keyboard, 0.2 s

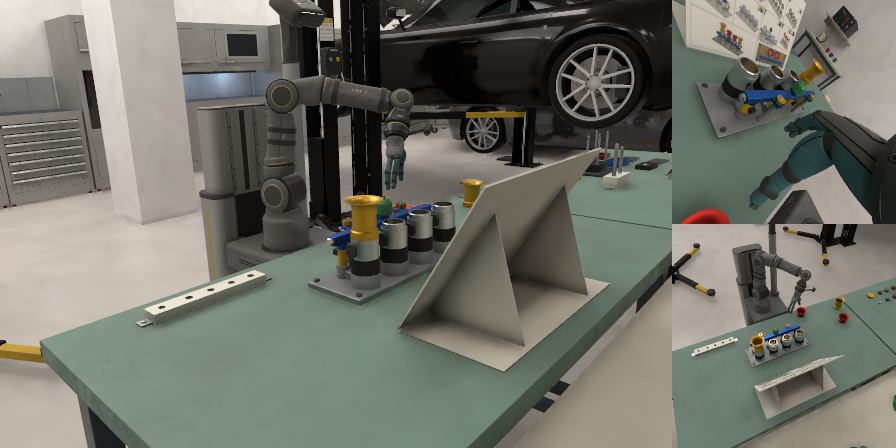R 145 274 1330, 0 100 -1, -34 -1 -94, 81, tips 13 -11 103, 17 90 104, 4 90 105. Base. Camera 419, -1 28 96, 100 4 0

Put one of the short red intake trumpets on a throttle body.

> d10 f24 w38 e5
